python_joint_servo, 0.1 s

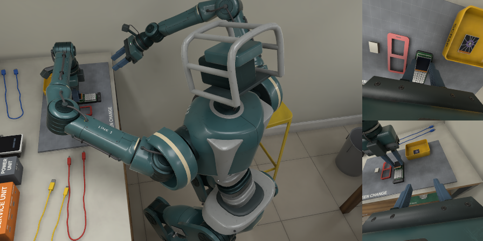R joints 134 11 -147 90 -152 -17 -75, 579 20 96, 42 67 -61, 85 -52 0, 55. L joints 108 31 -106 68 106 -89 94, 572 217 39, 0 0 -100, 85 -52 0, 33. Torso joints 250. Base. Camera -314 570 921, 44 -49 -75, -69 -72 6
right.servo_j([2.345, 0.192, -2.564, 1.571, -2.658, -0.294, -1.313])
right.gripper.move(0.055)
left.servo_j([1.880, 0.543, -1.850, 1.190, 1.858, -1.561, 1.633])
left.gripper.move(0.033)
torso.move(0.250)
base.move(0.000, 0.000, 0.000)

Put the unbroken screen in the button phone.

left.servo_j([1.873, 0.541, -1.851, 1.186, 1.855, -1.556, 1.633])
left.gripper.move(0.028)
